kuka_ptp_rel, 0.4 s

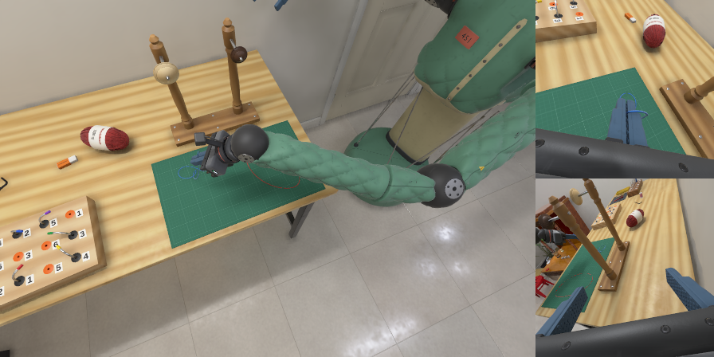R joints 131 -10 117 133 -58 -94 56, 617 -536 1066, 89 19 -42, 13 -98 -17, 110. L joints 74 5 -59 57 -120 54 -1, 1093 -180 951, 55 -54 -64, -71 -71 0, 1. Torso joints 567. Camera 1139 219 1572, -26 -35 -90, -83 56 3

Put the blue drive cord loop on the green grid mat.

R: PTP_REL {A1 -0.03, A2 0.03, A3 0.02, A4 -0.05, A5 0.01, A6 0.01, A7 0.02}
L: PTP_REL {A1 -4.45, A2 6.58, A3 -2.22, A4 10.37, A5 -3.51, A6 2.81, A7 6.74}
L: GRIP(0.0)
